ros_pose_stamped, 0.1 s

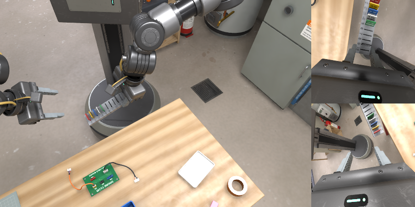R 580 -42 177, -51 42 -75, 85 37 -37, 66. L 518 152 138, -7 -34 -94, -78 -57 26, 39. Camera 985 288 790, -57 -3 -82, -5 100 0
right_pose: {position: {x: 0.5797, y: -0.0415, z: 0.1765}, orientation: {x: -0.560, y: -0.749, z: -0.016, w: 0.354}}
right_gripper: {position: 0.0658}
left_pose: {position: {x: 0.5180, y: 0.1521, z: 0.1380}, orientation: {x: 0.884, y: -0.432, z: 0.047, w: 0.171}}
left_gripper: {position: 0.0389}

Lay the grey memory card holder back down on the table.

right_pose: {position: {x: 0.5835, y: -0.0444, z: 0.1829}, orientation: {x: -0.560, y: -0.749, z: -0.016, w: 0.354}}
left_pose: {position: {x: 0.5273, y: 0.1960, z: 0.1168}, orientation: {x: 0.925, y: -0.336, z: 0.124, w: 0.127}}
left_gripper: {position: 0.0293}
